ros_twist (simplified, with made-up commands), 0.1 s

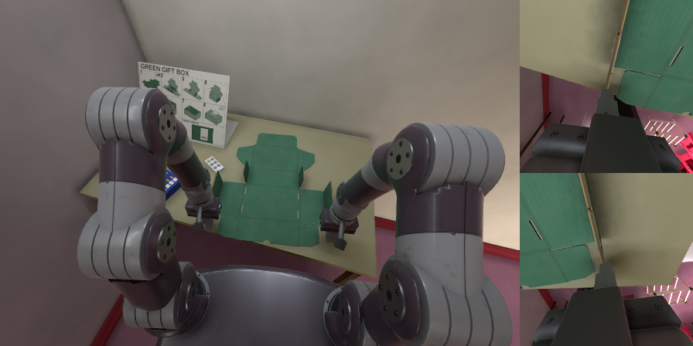R 290 -191 33, -9 1 -100, -1 -100 0, 0. L 296 205 33, -10 0 -99, -2 -100 0, 0. Base. Head 6 53. Camera 14 7 707, 60 6 -80, 10 -100 0

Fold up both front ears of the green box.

right_twist: {linear: {x: 0.019, y: 0.017, z: -0.057}, angular: {x: 0.00, y: 0.00, z: 0.00}}
right_gripper: {position: 0.000}
left_twist: {linear: {x: 0.018, y: -0.017, z: -0.057}, angular: {x: 0.06, y: 0.02, z: 0.00}}
left_gripper: {position: 0.000}
cmd_vel: {linear: {x: 0.000, y: 0.000}, angular: {z: 0.00}}
head: {pan: 0.00, tilt: 0.00}
